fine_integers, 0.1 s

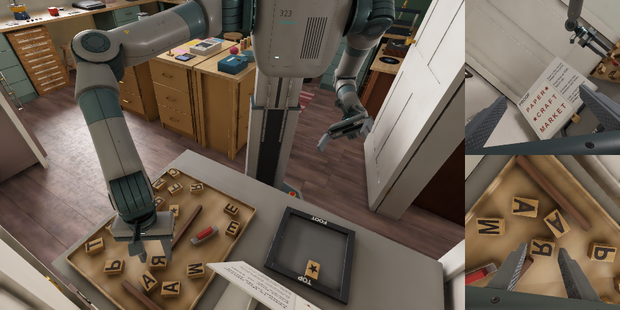R 658 -413 895, 0 0 -100, 6 -100 0, 56. L 360 128 1059, 83 -54 15, -32 -67 -67, 128. Base. Camera 968 -223 1530, -75 1 -66, 0 100 2
65801,-41333,89530,-31395,-937,-65,5577,36014,12754,105912,-15574,12155,-22831,12800,0,0,0

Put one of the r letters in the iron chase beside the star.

65774,-41337,87830,-31400,-938,-62,5577,36007,12759,105914,-15581,12152,-22837,12800,1,-1,3
